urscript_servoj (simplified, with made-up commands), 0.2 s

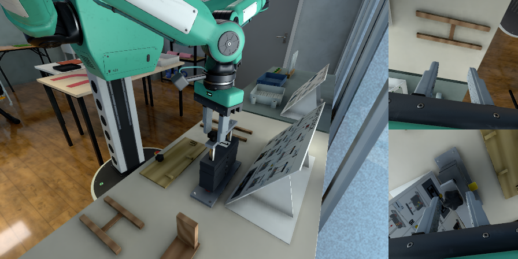R joints 114 16 -128 87 -63 63 154, 634 -77 208, 0 0 -100, -99 13 0, 39. L joints 108 41 -109 122 -83 91 0, 460 199 232, -5 25 -97, -98 -20 0, 45. Torso joints 570. Base. Camera 875 -399 462, -59 61 -53, 72 70 1
right: servoj([1.9966, 0.2844, -2.2307, 1.5249, -1.0912, 1.1026, 2.6930])
right: rq_move(164)
left: servoj([1.8799, 0.7097, -1.9038, 2.1316, -1.4457, 1.5967, 0.0028])
left: rq_move(151)
set_torso([0.570])
set_base([0.000, 0.000, 0.0000])

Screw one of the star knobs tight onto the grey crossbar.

right: servoj([1.9667, 0.3090, -2.1792, 1.5223, -1.1354, 1.1422, 2.3493])
right: rq_move(162)
left: servoj([1.8468, 0.6552, -1.8961, 2.1117, -1.4330, 1.5648, 0.1701])
set_base([0.000, 0.000, -0.0001])
